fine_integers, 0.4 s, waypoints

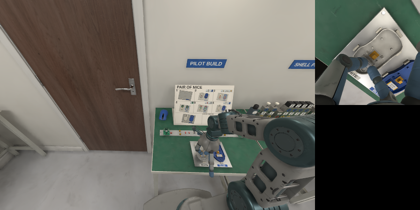R 336 -169 44, 0 0 -100, -16 -99 0, 6, tips 0 -12 158, 124 0 138, 0 13 157, -124 0 138. Base. Camera 24 150 708, 76 -11 -64, -15 -99 0
33590,-16889,4427,31317,-2474,26,571,0,-1183,15757,12386,0,13783,0,1288,15737,-12378,0,13837,0,0,0

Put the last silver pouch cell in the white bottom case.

33593,-16886,4214,31315,-2470,25,7,0,-791,15763,12334,0,13828,0,910,15743,-12446,0,13847,8,0,0
